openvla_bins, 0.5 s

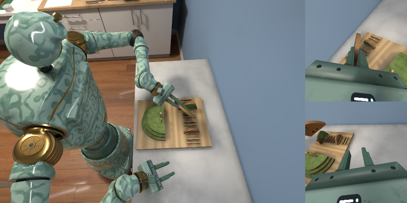R 67 281 649, 81 -8 58, 42 76 -49, 34. L 130 17 774, 81 55 19, -59 76 27, 11. Base. Camera 855, -4 -52 -85

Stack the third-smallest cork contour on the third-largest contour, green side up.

128 128 128 128 128 128 79 96 128 135 172 185 125 1 128 128 128
